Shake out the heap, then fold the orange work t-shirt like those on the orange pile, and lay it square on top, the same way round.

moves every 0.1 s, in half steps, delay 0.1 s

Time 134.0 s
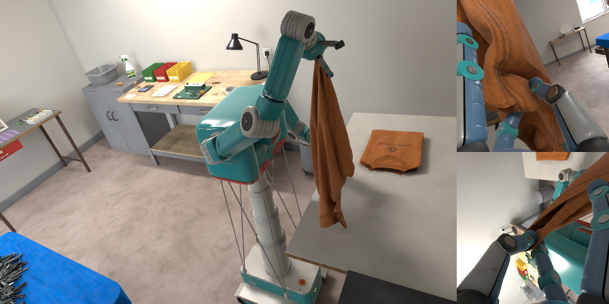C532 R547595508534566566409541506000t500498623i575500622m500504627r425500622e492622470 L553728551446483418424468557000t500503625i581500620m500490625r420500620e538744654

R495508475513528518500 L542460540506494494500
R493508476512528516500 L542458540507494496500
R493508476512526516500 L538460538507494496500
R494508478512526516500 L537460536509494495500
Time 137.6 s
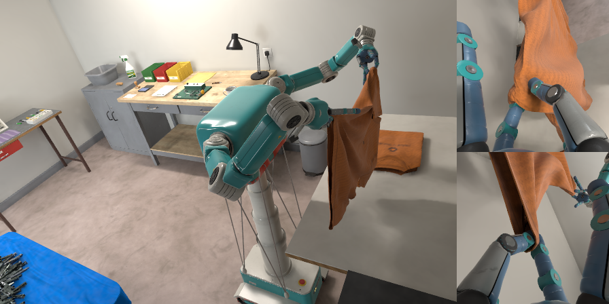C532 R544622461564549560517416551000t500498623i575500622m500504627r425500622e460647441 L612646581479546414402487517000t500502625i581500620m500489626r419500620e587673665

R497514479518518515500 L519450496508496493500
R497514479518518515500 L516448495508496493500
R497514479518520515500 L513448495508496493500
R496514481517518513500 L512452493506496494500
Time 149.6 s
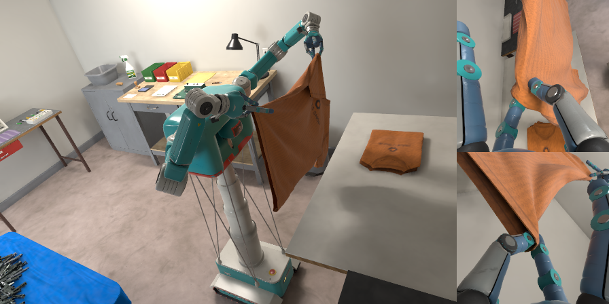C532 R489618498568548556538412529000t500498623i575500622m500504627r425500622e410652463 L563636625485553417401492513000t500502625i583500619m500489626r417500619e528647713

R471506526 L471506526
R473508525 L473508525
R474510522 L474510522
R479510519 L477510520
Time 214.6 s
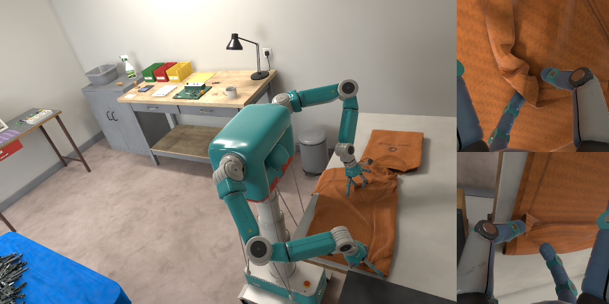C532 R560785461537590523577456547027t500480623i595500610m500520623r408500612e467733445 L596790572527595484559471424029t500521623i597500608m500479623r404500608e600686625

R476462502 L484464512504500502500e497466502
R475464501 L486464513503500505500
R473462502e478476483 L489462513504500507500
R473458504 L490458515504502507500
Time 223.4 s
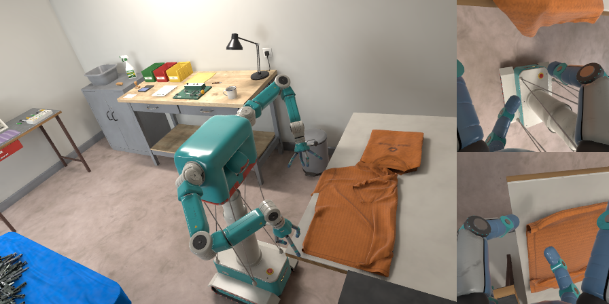C532 R499779493527596511594471518044t500471623i595500610m500528623r408500612e416741469 L540789628501584446521447418047t500530623i597500608m500470623r404500608e529699713

R508496502499510505500 L505512509484516484500
R508496502499510505500 L503514510482518478500
R505498501500510504500 L502514508482516478500
R504496500499508503500 L505514504483514480500e512500488
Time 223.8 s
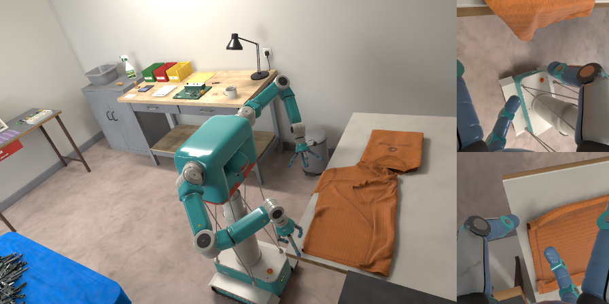C532 R501779493524597508596475510044t500471623i595500610m500528623r408500612e420741470 L541792629503577436504436423047t500530623i597500608m500470623r404500608e528701714

R507496500499508503500 L506518506483516480500e521494476
R509498499500510504500 L508520505483518475500e518510480
R508498502499512505500 L506526506480518474500e517524485
R506496503499512505500 L507530508480518474500e512538493
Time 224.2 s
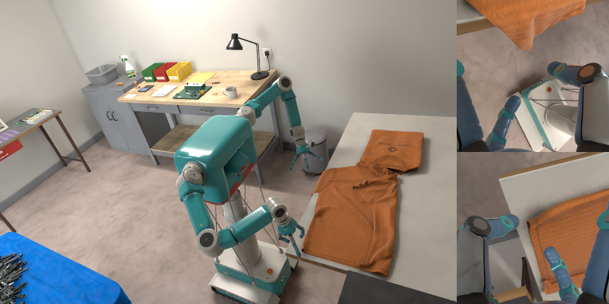C532 R503779492521597507598478503044t500471623i595500610m500528623r408500612e423740470 L542796630507567426483427433047t500530623i597500608m500470623r404500608e532702710

R508494502500512504500 L509528504480520474500e510542497
R507496500500510504500 L508528502480520474500
R508496502499510505500 L508528502480518474500
R509498499499512505500 L510528501480518474500
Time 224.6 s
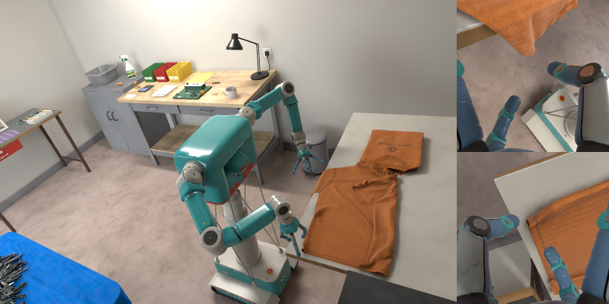C532 R504778493519598505598481496044t500471623i595500610m500528623r408500612e425740471 L544802631506555417463424446047t500530623i597500608m500470623r404500608e534709709

R509496499500512504500 L512526500480518474500
R508496502500510504500 L509524499480518474500
R508496502500510504500 L508522498479518473500
R507496500499510505500 L508520498478518474500
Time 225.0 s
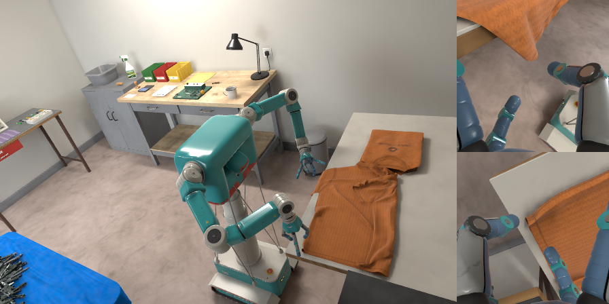C532 R507778493515599503598486487044t500471623i595500610m500528623r408500612e430739473 L547808630503540408439428467047t500530623i597500608m500470623r404500608e537722704

R507498500500512507500 L510518497480514474500
R508496502500512504500 L509514495484508477500
R508496502500512504500 L508512493486504476500
R507496500499510505500 L507512491486502476500
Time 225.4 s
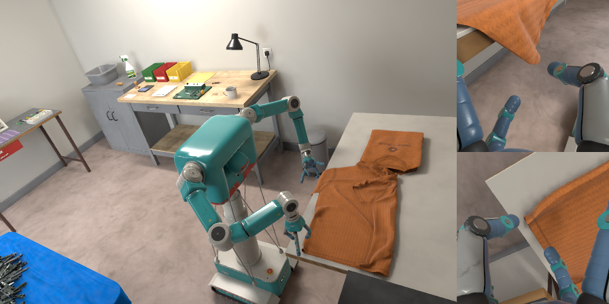C532 R509778493511599502597490478044t500471623i595500610m500528623r408500612e434739475 L549812629499526404424437483047t500530623i597500608m500470623r404500608e537731701

R507496500499510505500 L508512490484502477500
R508496502500510504500 L507512489484502477500e502540476
R508496502500512504500 L508512486486502476500e503536473
R507498500499512505500 L510508482486502476500
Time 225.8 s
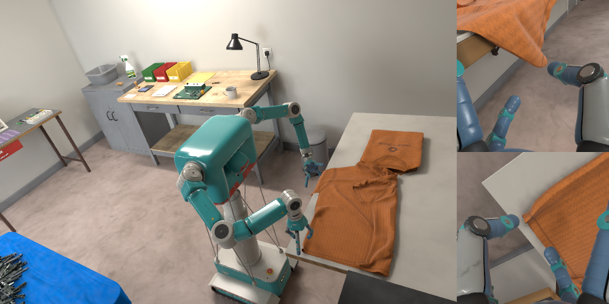C532 R511778493507600501595494471044t500471623i595500610m500528623r408500612e438738476 L551815627501515401414450492047t500530623i597500608m500470623r404500608e537740697

R507496500499510505500 L509508483484502477500
R508496502500510504500 L506508483484502477500
R508496502500510504500 L508508482486502476500
R507498500500512507500 L509506481486502476500
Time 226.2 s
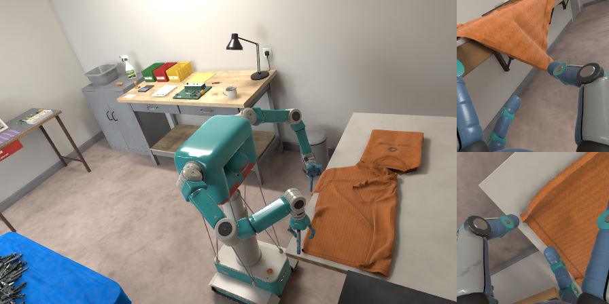C532 R512778493503600500593498463044t500471623i595500610m500528623r408500612e441737478 L553817622500503400406466499047t500530623i597500608m500470623r404500608e535749692

R507496500500510504500 L506502483489502481500
L500500493
hold
hold
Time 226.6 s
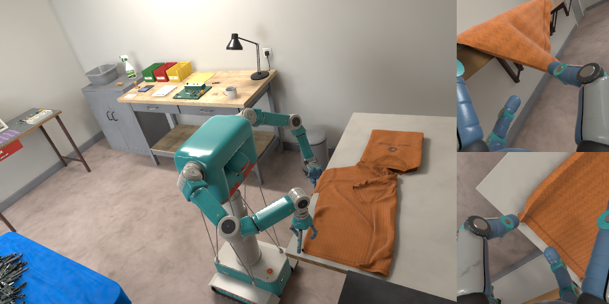C532 R514778493500600500591500458044t500471623i595500610m500528623r408500612e443737479 L554818619499497400403476502047t500530623i597500608m500470623r404500608e534752690

R495516503 L495498487
R492532507 L490500471
R491536508 L486498464
R492532507 L486498469
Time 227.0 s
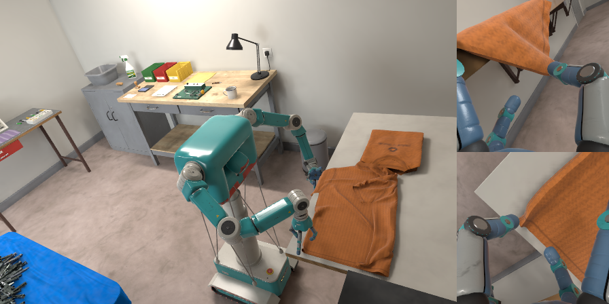C532 R513782494500600500591500458044t500471623i595500610m500528623r408500612e442740479 L553818615499497400403476502047t500530623i597500608m500470623r404500608e535753688

R494530506 L487498473
R496526505 L486498476
R496524505 L486498476
R498520504 L488498479
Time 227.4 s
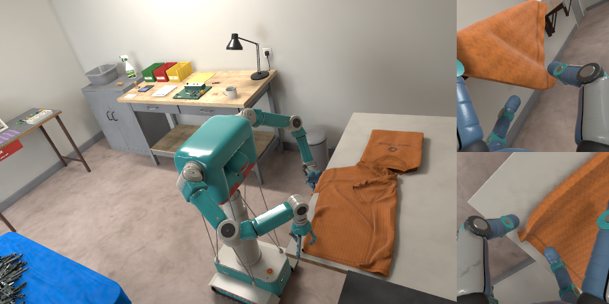C532 R512789495500600500591500458044t500471623i595500610m500528623r408500612e441743480 L550818610499497400403476502047t500530623i597500608m500470623r404500608e535754686

R497516502 L489498481
R498514501 L490498483
R498512501 L491496484
R498508501 L491496489
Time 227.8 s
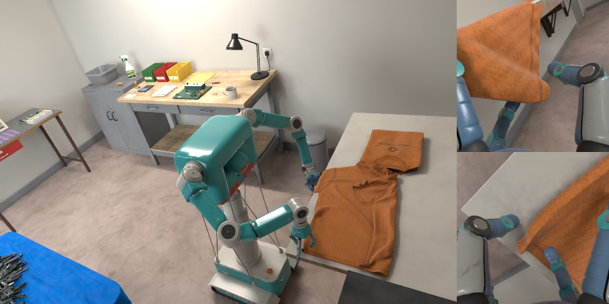C532 R512793495500600500591500458044t500471623i595500610m500528623r408500612e440745481 L548818605499497400403476502047t500530623i597500608m500470623r404500608e535754685

L494498494
R499498498
hold
hold
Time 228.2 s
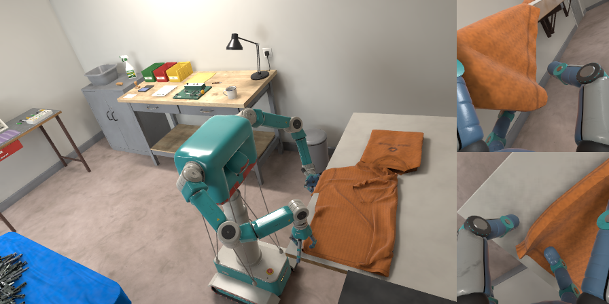C532 R512795495500600500591500458044t500471623i595500610m500528623r408500612e440745481 L547818604499497400403476502047t500530623i597500608m500470623r404500608e535755685

R498498501t500505500m500496500 Lt500496500m500504500
Rm500495500 Lt500495500m500505500
Rt500505500m500495500 Lt500495500m500505500
Rt500505500m500495500 Lt500495500m500505500
Rt500505500m500495500 Lt500495500m500505500
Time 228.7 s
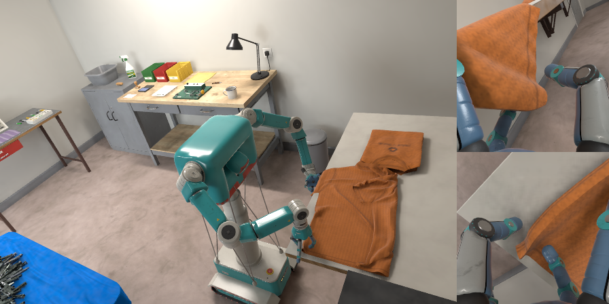C532 R512795495500600500591500458034t500477623i595500610m500524623r408500612e440745481 L547818604499497400403476502037t500525623i597500608m500475623r404500608e535755685

Rt500505500m500495500 Lt500495500m500505500
Rt500505500m500495500 Lt500495500m500505500
Rt500505500m500495500 Lt500495500m500505500
Rt500505500m500495500 Lt500495500m500506500
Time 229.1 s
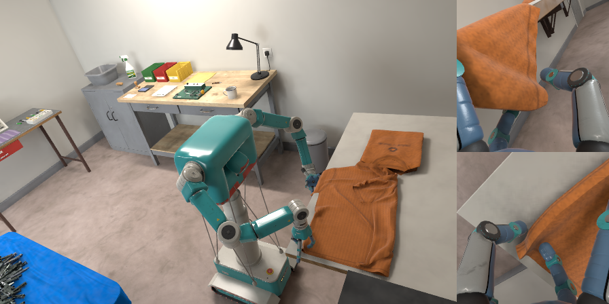C532 R512795495500600500591500458022t500483623i595500610m500518623r408500612e440745481 L547818604499497400403476502025t500519623i597500608m500480623r404500608e535755685

Rt500505500m500495500 Lt500495500m500506500
Rt500505500m500494500 Lt500495500m500506500
Rt500505500m500494500 Lt500495500m500506500
Rt500505500m500494500 Lt500495500m500506499
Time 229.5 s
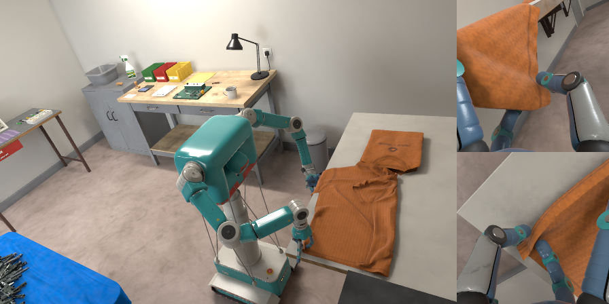C532 R512795495500600500591500458010t500489623i595500610m500512624r408500612e440745481 L547818604499497400403476502012t500512623i597500608m500487624r404500608e535755685

Rt500505500m500494500 Lt500495500m500506499
Rt500505500m500494500 Lt500495500m500506500
Rt500506499m500492501 Lt500495500m500505500
Rt500507499m500491500 Lt500495500m500506501
